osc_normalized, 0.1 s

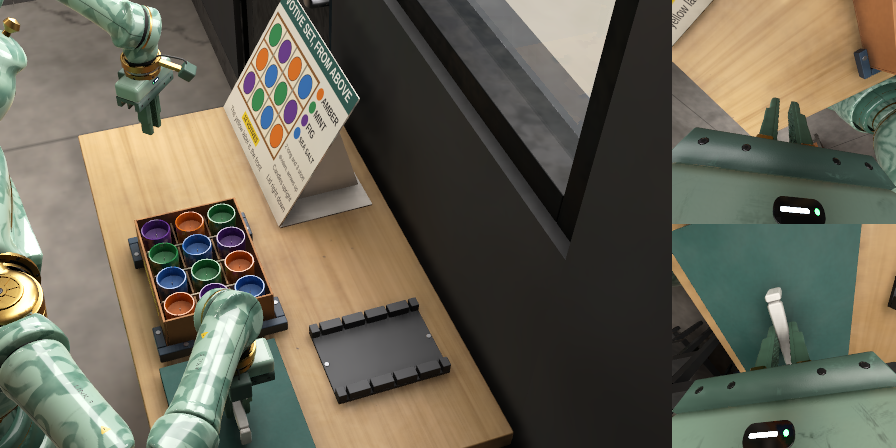R 393 -338 49, -1 -1 -100, 99 -15 -1, 15. L 479 235 144, 0 0 -100, -80 -60 0, 14. Base. Camera 132 -1102 1258, 34 61 -71, 88 -47 2

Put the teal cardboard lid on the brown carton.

[-0.001, 0.006, 0.125, 0.000, 0.000, 0.000, 1.00, 0.000, 0.000, 0.000, 0.000, 0.000, 0.000, 0.74, 0.000, 0.000, 0.000]
